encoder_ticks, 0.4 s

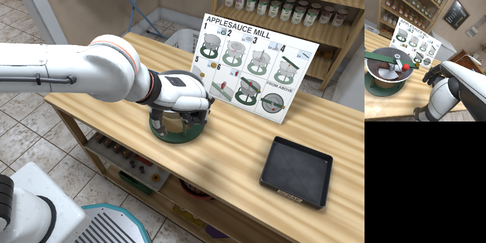R joints 32 -14 122 2 41 -32, 499 -213 235, 1 -1 -100, 95 -33 1, 86, tips 22 12 177, 34 118 178, 8 121 178, -14 57 94, -30 55 85. Torso joints 462. Base. Camera 212 -464 729, 46 40 -79, 62 -79 -3
2409,1893,3433,2075,2519,1688,86,22,12,177,34,118,178,8,121,178,-14,57,94,-30,55,85,462,0,0,2048

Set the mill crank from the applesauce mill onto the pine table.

2278,1888,3398,1782,2551,2130,52,22,29,177,34,98,178,9,101,178,-14,57,94,-30,55,85,462,0,0,2048
